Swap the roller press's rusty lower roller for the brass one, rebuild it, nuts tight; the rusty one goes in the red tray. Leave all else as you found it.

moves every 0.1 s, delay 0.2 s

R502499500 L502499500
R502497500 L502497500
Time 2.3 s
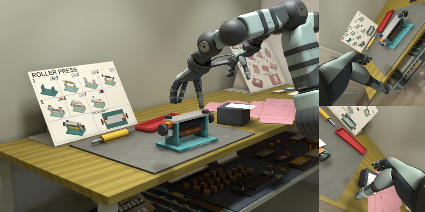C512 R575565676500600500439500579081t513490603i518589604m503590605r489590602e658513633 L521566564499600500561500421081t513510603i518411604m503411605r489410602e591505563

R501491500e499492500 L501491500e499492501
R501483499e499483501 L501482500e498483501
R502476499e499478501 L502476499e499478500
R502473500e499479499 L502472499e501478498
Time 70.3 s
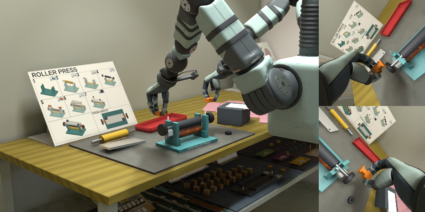C512 R550585665499600500431500573019t513524604i520556605m505556605r492535547e619489641 L497584609500600500568500427020t513477604i520444605m506444605r491465548e524493536

R511543516500498500500 L489543484
R509540512 L492540488500498501500
R507530508501499500500 L495530492
R505522504 L498522494500499500500
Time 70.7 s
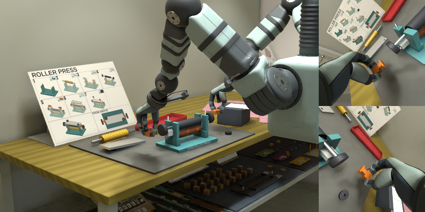C512 R557601675500600499429500570019t513524604i520556605m505556605r492536547e620498654 L490600599500600500571499429020t513477604i520444605m506444605r491464547e515501534

R503517502 L499517496
R502516501 L499516497
R501514500 L500514499
R500512500 L501511499
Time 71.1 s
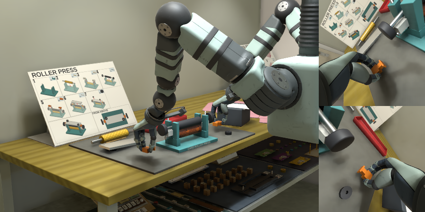C512 R559612678500600500428500570019t513524605i520556605m505556605r492536547e616505660 L488611597500600500572500430020t513477604i520444605m506444605r491464547e509507536

R500506500 L501506499
R501501499
R501499499500499501500
R501499499 L501499500
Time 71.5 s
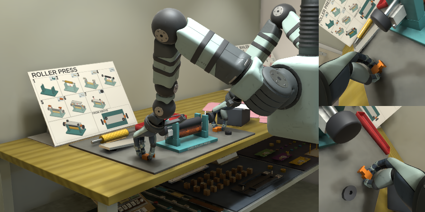C512 R559617678500600500428500570019t513524605i520556605m505556605r492536547e614508662 L488617597500600500572500430020t513477604i520444605m506444605r491464547e507511538

hold
hold
hold
Rt501508498i499496499m500496499 Lt501495499i500503499m500502499
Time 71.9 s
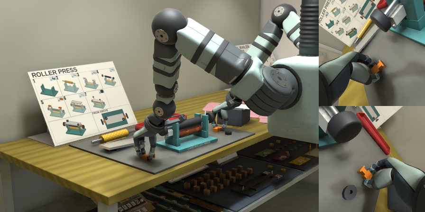C512 R559617678499600500428499569019t513524605i520556605m505556605r492536547e614509662 L488617597500600500572500430020t513477604i520444605m506444605r491464547e507511538

Rt499500500i500499500m500499500 Lt499500500i500501500m500501500
Rt500499500i500501500m500501500 Lt500501500i500499500m500499500
hold
Rt500500499i500501500m500501500 Lt500501500i500498500m500499500
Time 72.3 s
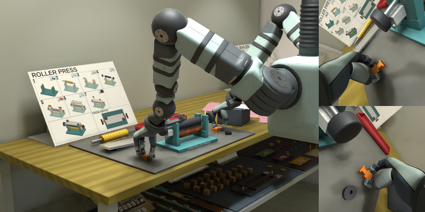C512 R559617678499600500428499569020t513523605i520556605m505556605r492536547e614509662 L488617597500600500572500430021t513478604i520444605m506444605r491464547e507511538

R501498500t500499500i500501500m500501500 Lm500499500
R501494500t500495500i500505500m500505500 Lt500505500i500495500m500495500
R501487499t500497500i500502500m500502500r500499502 L501498499t500506500i500494500m500494500r500501504
R498476495500501500500t500496500i500505500m500504500r500499504 L501496499r500502505
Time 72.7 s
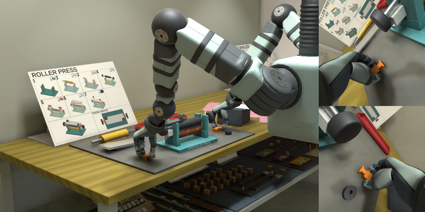C512 R559617678499600500428499569023t513521604i520558605m505558606r492536547e614508662 L488617597500600500572500430024t513479604i520442605m506443605r491464547e507511538

R495465492t500499500i500502500m500501500r500499504 L501495499r500502506
R490458486500502499500t500496500i500505500m500504500r500499505 L500494499r500501505
R486456481t500499500i500501500m500501500r500499504 L500493499r500500503
R483458478500502500500t500496500i500504500m500504500r500499503 L500492499
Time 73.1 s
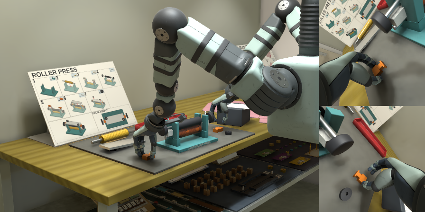C512 R558608677499600500428499570032t513517605i520562605m506562606r492535551e617502657 L488615597500600500572500430035t513485604i520436605m506437605r492466552e508510538

R481461476500502500500t500498500i500501500m500501500r500500502 L501490500
R477471471500502500500t500496500i500503500m500503500e488488474 L501489500
R472481466500502500500i500501500e479494474 L501488500
R470491463500502500500e471499474 L501489500
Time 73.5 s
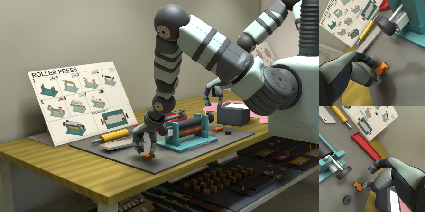C512 R550590668500600500430500572038t513514605i520566605m506565606r492534555e618491644 L487612597500600500572500430036t513485604i520436605m506437605r492466555e509508536

R469497462500502500500 L501490500
R468500462 L501491499r500500501
R469500462500501500500 L501492499e501499496
R474501467 L501494500e500500497
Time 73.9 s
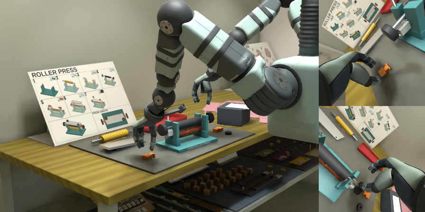C512 R537584653500600500433500574042t513512605i520567605m506567606r492534555e607490632 L488608597500600500572500430036t513485604i520436605m506437605r492466555e511505535

R480503474500501500500 L501495500
R488507485 L501496501
R496510494 L502497501
R500506498
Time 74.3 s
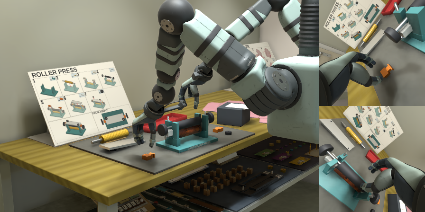C512 R525585638500600500434500575042t513512605i520567605m506567606r492534555e596493622 L487605597500600500572500430036t513485604i520436605m506437605r492466556e512504533

R501502500
hold
L501499499
hold
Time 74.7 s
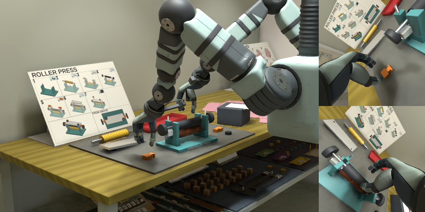C512 R523588637500600500434500575042t513512605i520567605m506567606r492534555e593495621 L488605597500600500572500430036t513485604i520436605m506437605r492466556e512504533

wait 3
R502499500
L502499501
R502499501
hold
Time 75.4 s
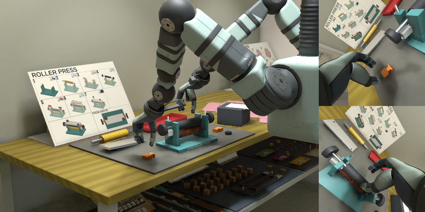C512 R523588637500600500434500575042t513512605i520567605m506567606r492534555e593495621 L487605597500600500572500430036t513485604i520436605m506437605r492466556e512504533

hold
hold
R501506500
R501513500
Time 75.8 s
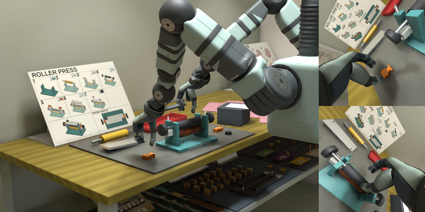C512 R524588637500600500434500575042t513512605i520567605m506567606r492534555e594495621 L488604597500600500572500430036t513485604i520436605m506437605r492466556e512504533

R501521500
R502524500
R502521500
R501515500t500502500i500498500m500498500
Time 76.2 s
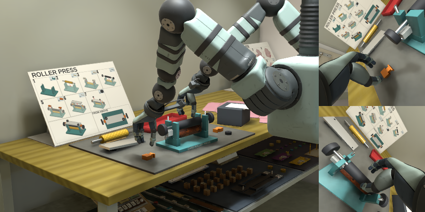C512 R523593637500600500434500575042t513512605i520567605m506567606r492534555e591497622 L488604597500600500572500430036t513485604i520436605m506437605r492466556e512504533

R501507500t500506500i500495500m500494500
Rt500509500i500492500m500491500
Rt500511500i500490500m500492500
Rt500504500i500495500m500494500
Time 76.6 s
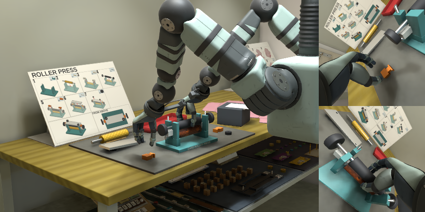C512 R523600637500600500434500575040t513513605i520566605m506566606r492534555e587501622 L488605597500600500572500430036t513485604i520436605m506437605r492466556e512504533

Rt500500499i500499500m500498499
R502500500t501510498i499496499m499494498r500500499
Rt502520494i498491497m499491496r500500497
Rt502526491i498487496m499487495
